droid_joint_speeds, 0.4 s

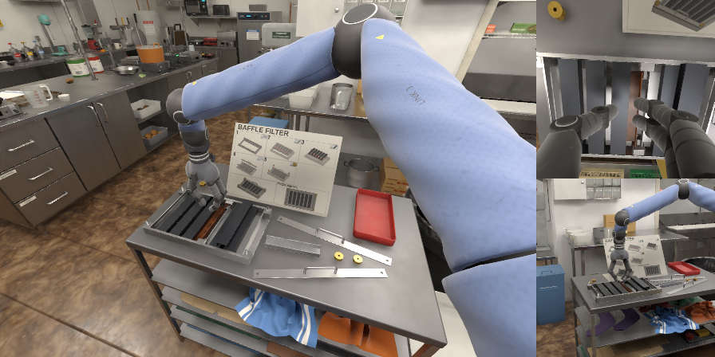R joints 110 6 -117 88 -66 21 -71, 792 99 82, -1 0 -100, -47 -88 1, 24, tips 0 -24 177, 15 22 178, -15 22 178. Torso joints 652. Head -9 35. Camera 145 -15 634, 80 -12 -58, -15 -99 0

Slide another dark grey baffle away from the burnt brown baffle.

[-0.04, -0.05, -0.01, -0.07, 0.01, 0.00, -0.02, 0.84, 0.000, 0.000, 0.000, 0.000, 0.000, 0.000, 0.000, 0.000, 0.000, 0.000, 0.00, 0.00]
